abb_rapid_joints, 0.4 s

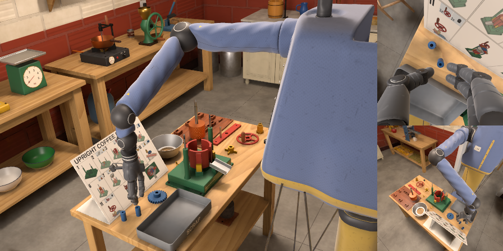R joints 89 2 -117 90 -63 0 -119, 683 160 87, -2 1 -100, 45 -89 -1, 27, tips 0 -25 176, 15 24 178, -15 25 178. Torso joints 801. Base. Camera -177 1094 1057, 47 -75 -47, -86 -50 -6
MoveAbsJ [89.2,1.9,-116.9,89.7,-62.6,-0.1,-119.1], vmax, fine, tool0;
g_MoveTo 27.3;
Set_thumb [0.0,-25.3,176.1];
Set_index [15.2,24.3,178.1];
Set_middle [-15.2,24.8,178.2];
Set_torso [800.9];
Set_base [0.0,0.0,0.0];

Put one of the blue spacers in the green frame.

MoveAbsJ [88.0,1.4,-117.7,88.8,-61.7,-1.4,-119.3], vmax, fine, tool0;
Set_thumb [0.0,-25.6,176.2];
Set_index [15.2,24.0,177.5];
Set_middle [-15.2,24.7,177.6];
